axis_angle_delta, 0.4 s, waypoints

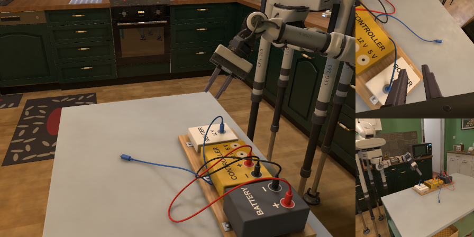R 759 48 186, 66 -10 -74, 41 -78 47, 25. Base. Camera 1397 530 544, -62 -61 -49, -70 72 0

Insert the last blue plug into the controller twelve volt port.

position: 8.6 -4.1 -0.2; rotation: -0.57 0.54 0.62 26.5
base: 0.0 0.0 0.0
